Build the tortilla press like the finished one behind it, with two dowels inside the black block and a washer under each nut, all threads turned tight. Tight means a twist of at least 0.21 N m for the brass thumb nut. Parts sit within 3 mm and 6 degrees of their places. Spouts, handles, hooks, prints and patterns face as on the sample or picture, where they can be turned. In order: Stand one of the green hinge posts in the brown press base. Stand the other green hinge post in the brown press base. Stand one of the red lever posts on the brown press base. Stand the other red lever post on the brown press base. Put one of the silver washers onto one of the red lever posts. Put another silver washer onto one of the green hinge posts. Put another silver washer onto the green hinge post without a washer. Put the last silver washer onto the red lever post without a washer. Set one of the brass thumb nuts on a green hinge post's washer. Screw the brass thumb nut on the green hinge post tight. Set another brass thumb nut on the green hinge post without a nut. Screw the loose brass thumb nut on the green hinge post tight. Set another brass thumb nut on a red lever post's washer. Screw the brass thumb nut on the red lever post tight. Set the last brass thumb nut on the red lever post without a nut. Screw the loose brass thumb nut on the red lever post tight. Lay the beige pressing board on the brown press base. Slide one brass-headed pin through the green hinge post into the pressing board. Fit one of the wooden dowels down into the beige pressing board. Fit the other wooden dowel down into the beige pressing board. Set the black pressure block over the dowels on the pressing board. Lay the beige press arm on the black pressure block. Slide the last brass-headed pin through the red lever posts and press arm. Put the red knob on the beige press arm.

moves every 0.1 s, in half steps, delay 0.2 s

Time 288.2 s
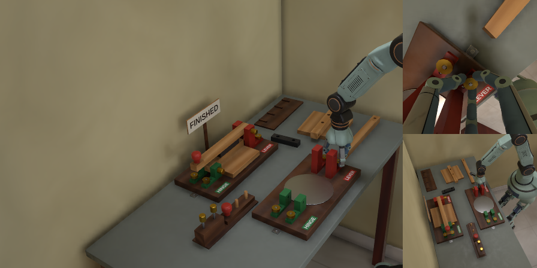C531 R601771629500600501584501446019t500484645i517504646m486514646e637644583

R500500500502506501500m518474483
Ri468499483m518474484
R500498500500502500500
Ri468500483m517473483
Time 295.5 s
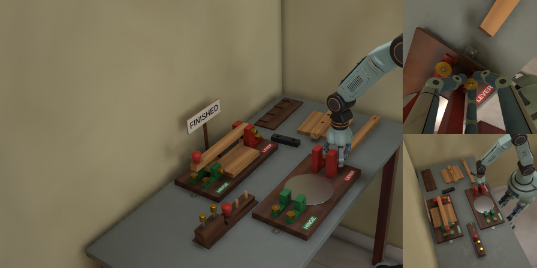C531 R600771629500600501582501442020t500485645i517505645m485514646e637644583

Rt500496500i503503500m496501500
Rt500496500i503504500m495501500
Ri502503500
Rt500498500i501502500m498500500
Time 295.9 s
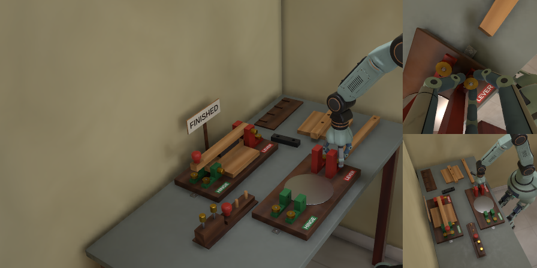C531 R600770629500600502581501441028t500480645i521506646m482516647e637644582

Rt500497501i500503500m499498500
R500490500t500497501i500504501m498497500
R500472500t500497501m498497500
R500450500
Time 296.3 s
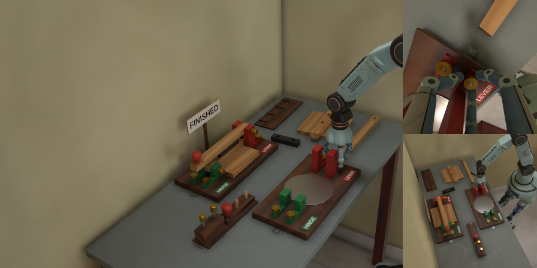C531 R600770629500600502581501441032t500477646i522510646m480515647e638644582

R501430498i500501500m499499500
R500418500i500501500m500499500
R500416500
R499424502
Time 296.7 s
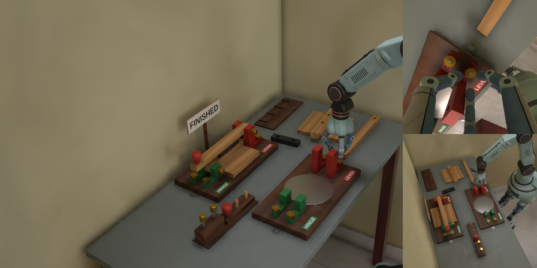C531 R601755629500600502581501441033t500476647i522512647m478513647e645640575

R499434502
R500454500
R500480500
hold
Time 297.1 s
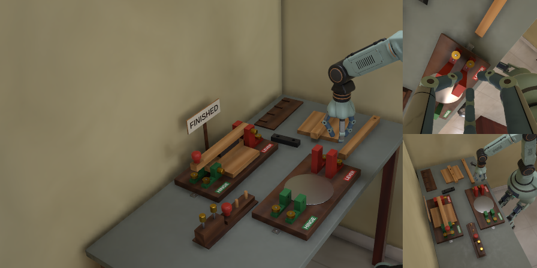C531 R601741629500600502581501441033t500475647i522512647m479513647e650638569

hold
hold
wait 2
R500502500
hold
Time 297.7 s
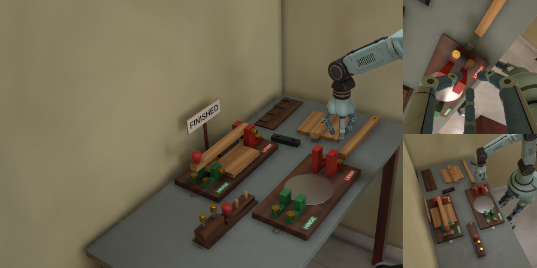C531 R601740629500600502581501441033t500475647i522512647m479513647e650638569

hold
hold
B501499503
B504493513
B508485527
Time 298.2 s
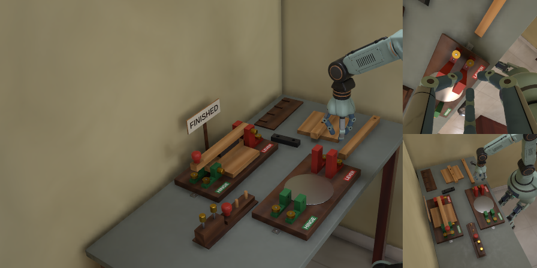C531 R600741628500600502581501441033t500475647i522512647m479513647e650638569

B512478540
B515473549
B517470554
B517470555
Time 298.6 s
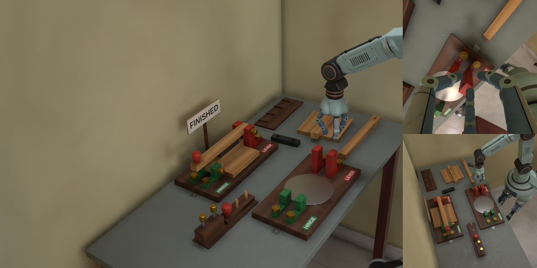C531 R592741631500600502587501451033t500475647i522512647m479513647e647638578

B516472552
B513476543
B510482533
B506490519
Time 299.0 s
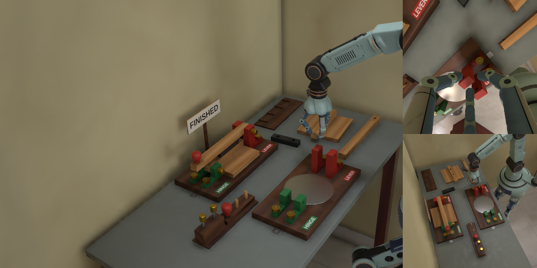C531 R579741634500600502594501465033t500475647i522512647m479513647e643638589

hold
hold
hold
hold
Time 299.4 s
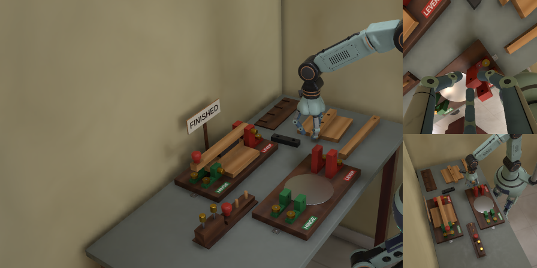C531 R577741634500600502595501468033t500475647i522512647m479513647e641638592

hold
hold
hold
R504486512500496500500t500490500i508505500m492504500
R511474528500488500500t500487500i511507500m488506500
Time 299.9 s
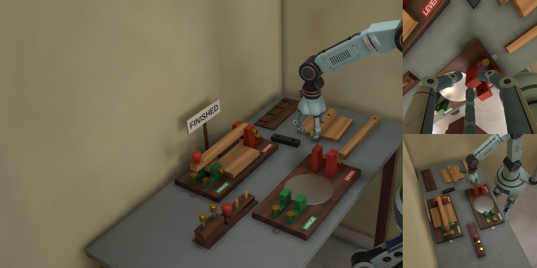C531 R577741634500600502595501468033t500475647i522512647m479513647e641638592

R518490550500470500500t500489500
R525514568500450500500
R525526575500436500500
R527526577500424500500
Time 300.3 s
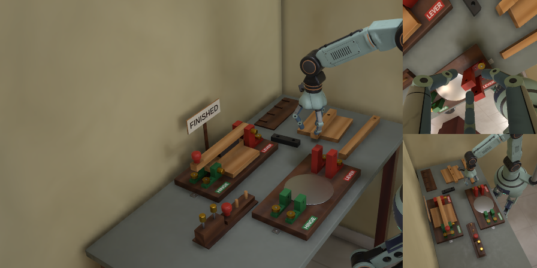C531 R580738642499600501599501484057t500463647i531518647m468518647e640638593

R527524569500420500500
R526522564503420499500
R521520561503418499500
R520520558500418500500
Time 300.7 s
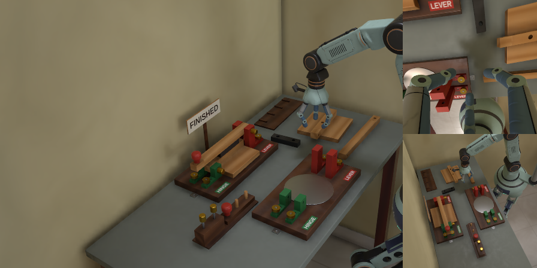C531 R585744658499600500592501540059t500462647i533519647m467519647e635640601

R521520556500418500500
R521518556503418499500
R521518556503420499500
R521520556500418500500
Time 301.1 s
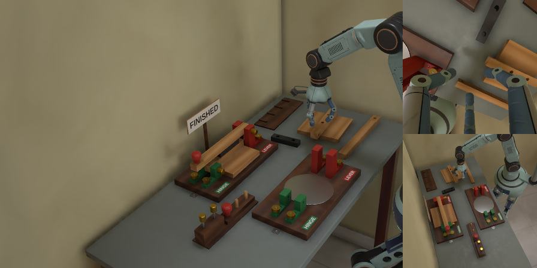C531 R590748671499600500551500586059t500462647i533519647m467519647e632643609

R520520558500418500500
R521520561500418500500
R522520562501420498500
R525522565503420499500
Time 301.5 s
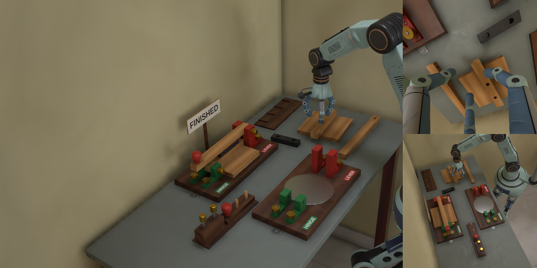C531 R594752684499600500491500600060t500462647i533519647m467519647e630647619

R525524568502422501500
R528524572500426500500
R525526565501440498500
R519528552503458499500
